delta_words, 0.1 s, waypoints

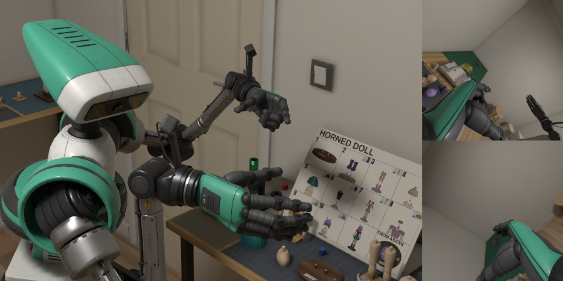R 119 461 839, 97 3 26, 26 5 -97, 96, tips 15 -12 123, 21 106 124, 4 106 125, -13 107 122, -28 104 102. L 120 529 1321, -29 2 -96, -95 -13 29, 71, tips 15 12 123, 15 -104 124, 6 -44 79, -10 -40 74, -21 -38 74. Base. Camera 1003, 0 41 91, 100 0 0

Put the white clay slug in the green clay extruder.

R right 0 tipaway 0 L right 1 away 1 tipaway 0 close 3t500500500i500502500m500501495r500500491l500499486 B500500500
